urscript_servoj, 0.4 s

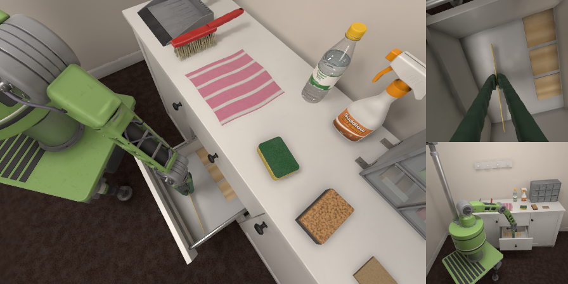R joints 10 106 50 -1 23 45, 641 -108 390, 0 -1 -100, 80 59 0, 1. Torso joints 14. Camera 806 -253 1271, -10 42 -90, 98 21 -1
servoj([0.1809, 1.8519, 0.8757, -0.0261, 0.4100, 0.7773])
rq_move(252)
set_torso([0.014])

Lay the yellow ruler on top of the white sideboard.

servoj([0.1805, 1.8131, 0.9260, -0.0280, 0.4043, 0.7800])
rq_move(255)
